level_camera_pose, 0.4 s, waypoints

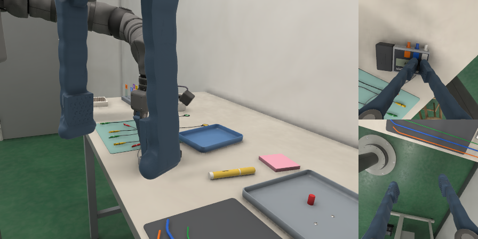R -49 78 196, 0 100 0, 80 0 -60, 85. L -57 284 597, 0 100 0, -61 0 -79, 4. Camera 320, 2 31 95, 100 -5 0
R488520299500600500580500440085 L486571399500600500439500421004

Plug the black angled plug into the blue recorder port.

R488519299 L485570400500600499439500421019
